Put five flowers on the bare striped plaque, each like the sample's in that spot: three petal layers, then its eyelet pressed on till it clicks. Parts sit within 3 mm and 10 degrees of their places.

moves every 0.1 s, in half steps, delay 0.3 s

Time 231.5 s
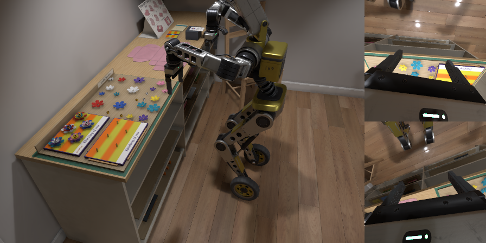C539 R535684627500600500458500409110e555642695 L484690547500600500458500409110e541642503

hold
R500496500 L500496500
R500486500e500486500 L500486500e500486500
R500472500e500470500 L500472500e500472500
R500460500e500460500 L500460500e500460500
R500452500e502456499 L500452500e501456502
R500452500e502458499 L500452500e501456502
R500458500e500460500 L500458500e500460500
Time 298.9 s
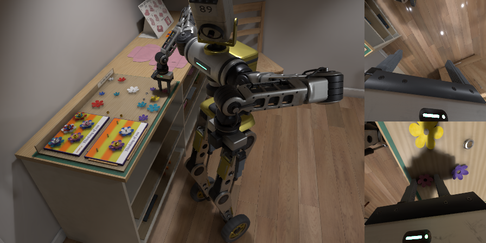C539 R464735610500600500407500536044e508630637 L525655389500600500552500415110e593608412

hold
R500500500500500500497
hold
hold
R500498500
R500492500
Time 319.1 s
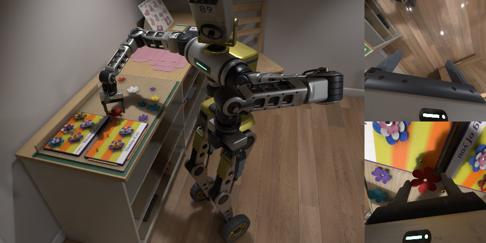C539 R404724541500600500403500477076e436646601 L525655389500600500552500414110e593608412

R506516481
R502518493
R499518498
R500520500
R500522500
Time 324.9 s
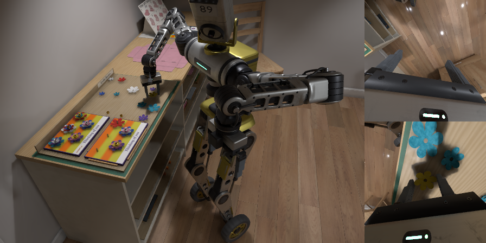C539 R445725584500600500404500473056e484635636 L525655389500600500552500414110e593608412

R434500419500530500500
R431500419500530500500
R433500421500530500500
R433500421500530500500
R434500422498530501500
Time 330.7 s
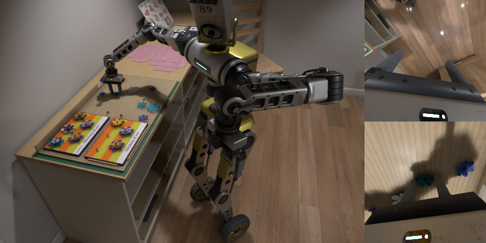C539 R390735606500600500402500519045e452645620 L525655389500600500552500415110e593608412

hold
R500500500500500500497
hold
R500500500500500500497
hold
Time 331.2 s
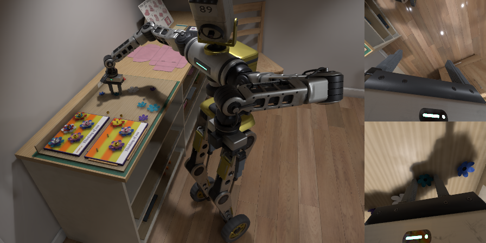C539 R390735606500600500402500519039e452645621 L525655389500600500552500415110e593608412

R500498500
R500494500
R500480497
R502462496
R503454480500496500500
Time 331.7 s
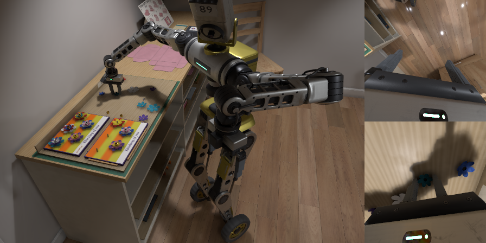C539 R390735606500600500402500519037e452645621 L525655389500600500552500415110e593608412

R509458456500492500500
R516470428500488500500
R520484410502484499500
R520494397499480498500
R520500394499480498500e469502476
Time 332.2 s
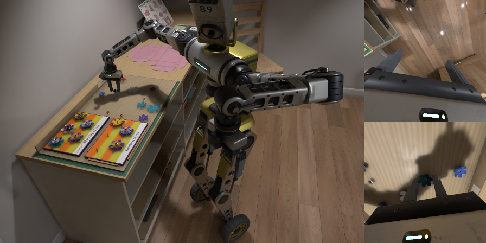C539 R392725597499600500401499514037e455643623 L525655389500600500552500415110e593608412

R522500396500482500500e464502469
R522500393500482500500e463502465
R523500395500480500500e463506461
R523500395500480500500e461508455
R521502399499482498500e460504450
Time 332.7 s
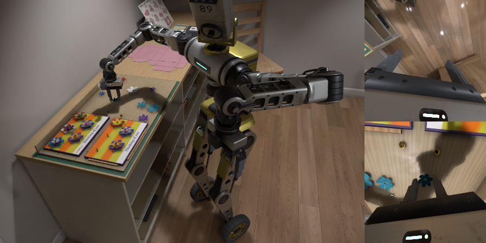C539 R398724568500600500400500496037e447644616 L525655389500600500552500414110e593608412

R518500408499482498500
R515498426500486500500
R510500450500490500500
R505502474
R503500490
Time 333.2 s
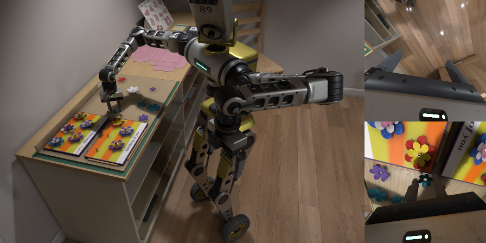C539 R404724541500600501402500478037e436645602 L525655389500600500552500414110e593608412

hold
hold
hold
R503500488
R506502475498500501500
R506508471
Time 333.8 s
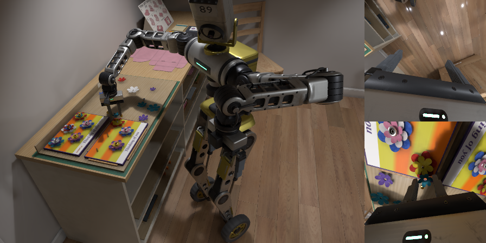C539 R404724539500600500403500477037e435646600 L525655389500600500552500415110e593608412

R505512474
R504516485
R502516496
R500518500
R500518500500500500508
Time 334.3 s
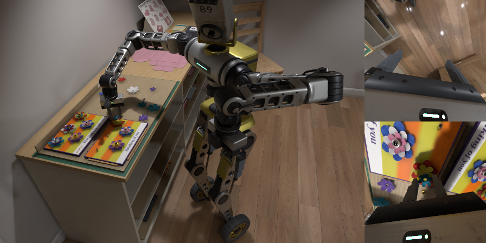C539 R406726533500600500403500477037e433647596 L525655389500600500552500415110e593608412

R500512500
hold
hold
hold
R500500500
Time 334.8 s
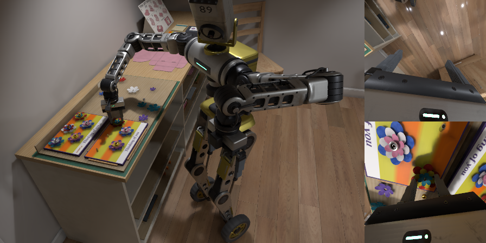C539 R406730533500600500403500477045e433648595 L525655389500600500552500414110e593608412

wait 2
R500488500
R501478502
R501470514500504500500
R501470532500512500500
R503484553500522500500
R504504572500528500500
R504524572499526498500
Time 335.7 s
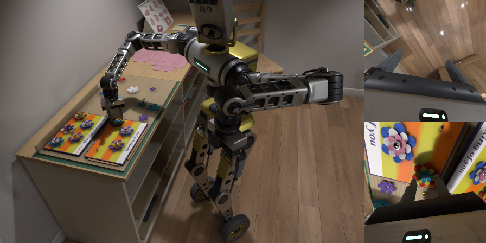C539 R406725535500600500402500479045e434646599 L525655389500600500552500415110e593608412

R503536560502522499482
R501536537502514499500
R499528516500506500500
R501516504
hold
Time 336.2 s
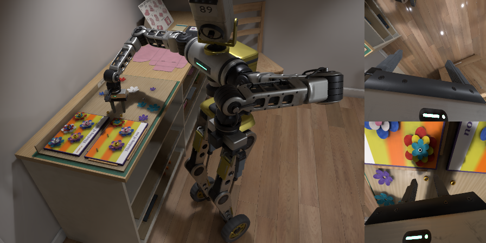C539 R407729552500600500400500501027e441647609 L525655389500600500552500415110e593608412

hold
hold
R499506498
R499512498
R500514500
R499514498
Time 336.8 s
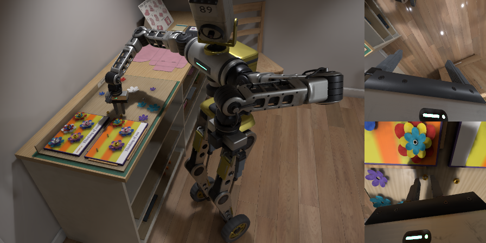C539 R407732553500600500400500503027e441647609 L525655389500600500552500414110e593608412

R499508498
R500502500
R501500502500500500474
hold
R500500500
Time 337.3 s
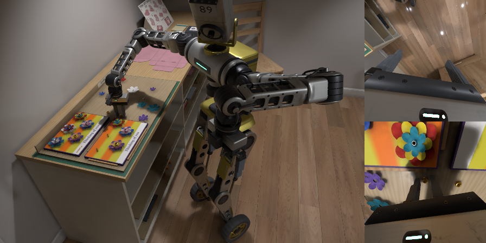C539 R407735552500600500400500503027e440648608 L525655389500600500552500415110e593608412

hold
R500498500
R500488500
R499476498
R499462488
R501454474
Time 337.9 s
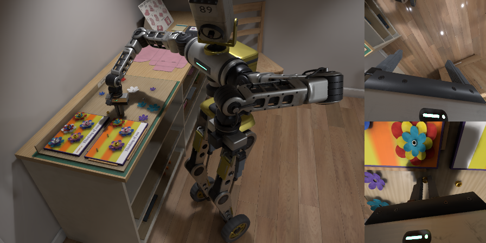C539 R407734553500600500400500503014e441648608 L525655389500600500552500415110e593608412

R499462453e481490474
R497476437e469492456
R497490447
R497496467
R499500486
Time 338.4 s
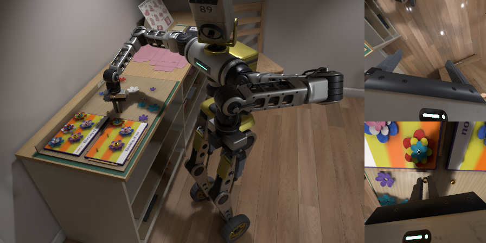C539 R406724543500600500400500503014e437645604 L525655389500600500552500415110e593608412

R501500494
hold
R500500500
R500500500
R500500493
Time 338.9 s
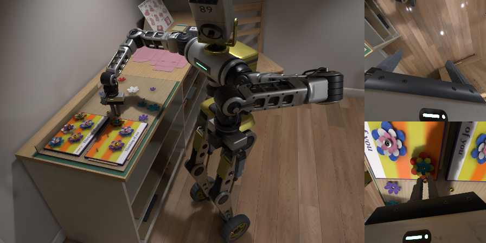C539 R406724538500600500400500503014e435646600 L525655389500600500552500414110e593608412

R498502481
R498504474
R498508471
R500512480
R500514493
R500516500
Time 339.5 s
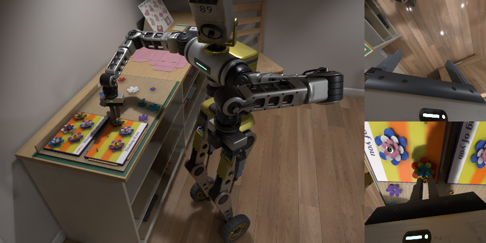C539 R406725533500600500400500503014e433646596 L525655389500600500552500415110e593608412

R500514500500500500510
R500508500500500500508
hold
hold
R500500500
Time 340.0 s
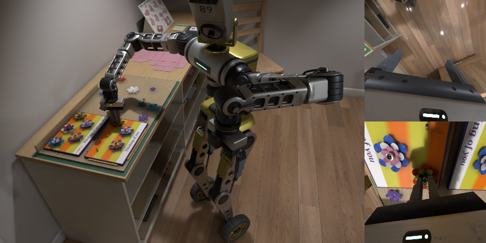C539 R406728533500600500400500503024e432648595 L525655389500600500552500415110e593608412

hold
hold
R500490500
R500482500501500502478
R500486500
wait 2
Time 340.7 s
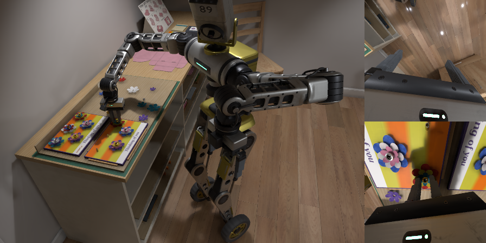C539 R406726533500600500400500503020e433647595 L525655389500600500552500414110e593608412

hold
R500508500
R500516500
R500522500
R500524500
R500530500
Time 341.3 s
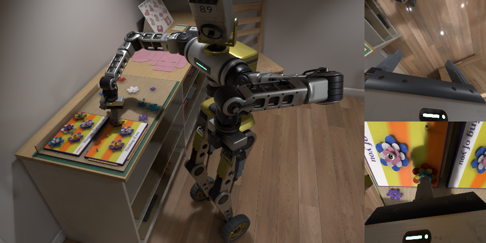C539 R406727533499600501400499503000e432648595 L525655389500600500552500415110e593608412

R500536500
R500536500
hold
hold
R500524500498500497500
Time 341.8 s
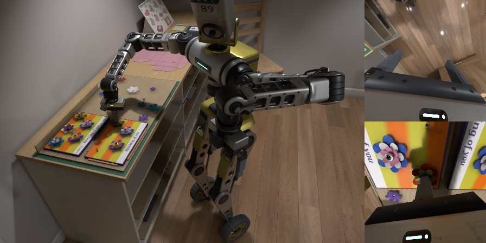C539 R406728533499600501400499503000e432648594 L526655389499600500552500414110e593608412

R501508502
R502486509
R504468525499500498514
R505464556
R508480587500502500518
R510494603
